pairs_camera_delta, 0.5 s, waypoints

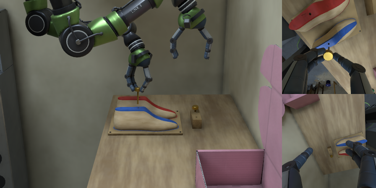R 166 -133 1313, 2 94 34, -97 -6 22, 85, tips 0 -52 146, 12 51 147, -12 51 146. L -10 -24 1524, -3 96 26, 80 18 -57, 17, tips 0 17 145, 12 -17 146, -12 -17 146. Base. Camera 669, -2 -94 -34

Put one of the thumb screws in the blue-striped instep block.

R: position x=+0 y=+0 z=+0 grip=-1 thumb thumb_x=+0 thumb_y=+0 thumb_z=+0 index index_x=+0 index_y=+0 index_z=+0 middle middle_x=+0 middle_y=+0 middle_z=+0 | L: position x=+0 y=+11 z=+3 rotation rx=+5.8 ry=+0.8 rz=-2.6 grip=-15 thumb thumb_x=+0 thumb_y=-13 thumb_z=-5 index index_x=+0 index_y=+12 index_z=-5 middle middle_x=+0 middle_y=+11 middle_z=-4 | base forward=+0 left=+0 turn_left=+0.0
